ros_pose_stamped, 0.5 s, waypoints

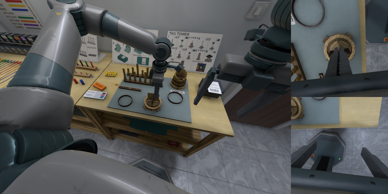R 399 -130 245, 0 0 -100, 0 -100 0, 128. L 500 112 95, -5 -1 -100, -98 -17 5, 3. Base. Camera 127 29 521, 60 24 -76, 37 -93 0
right_pose: {position: {x: 0.3989, y: -0.1302, z: 0.2445}, orientation: {x: 1.000, y: 0.000, z: -0.001, w: 0.001}}
right_gripper: {position: 0.1280}
left_pose: {position: {x: 0.4997, y: 0.1120, z: 0.0948}, orientation: {x: 0.766, y: -0.642, z: -0.016, w: 0.022}}
left_gripper: {position: 0.0030}
base: {forward: 0.0000, left: 0.0000, turn_left: 0.000}

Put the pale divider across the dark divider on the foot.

right_pose: {position: {x: 0.3990, y: -0.1303, z: 0.2444}, orientation: {x: 1.000, y: 0.000, z: -0.001, w: 0.001}}
left_pose: {position: {x: 0.5015, y: 0.1128, z: 0.0916}, orientation: {x: 0.766, y: -0.643, z: -0.015, w: 0.022}}
left_gripper: {position: 0.0003}
base: {forward: -0.0001, left: 0.0000, turn_left: 0.000}
